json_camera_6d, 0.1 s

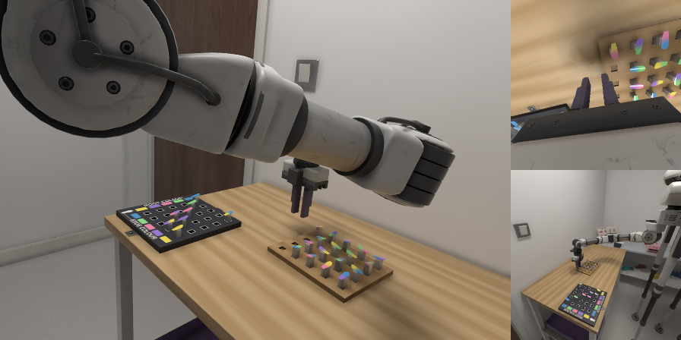R 113 102 817, -9 96 28, 64 26 -72, 22. Base. Camera 382, 9 -96 -27
{"arm": {"position": [0.113, 0.102, 0.817], "rotation": [0.764, -0.114, 0.635, 0.640, 0.265, -0.722], "gripper": 0.022}, "base": [0.000, 0.000, 0.000]}

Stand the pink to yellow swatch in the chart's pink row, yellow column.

{"arm": {"position": [0.155, 0.110, 0.811], "rotation": [0.773, -0.118, 0.624, 0.630, 0.260, -0.732], "gripper": 0.022}, "base": [0.000, 0.000, 0.000]}
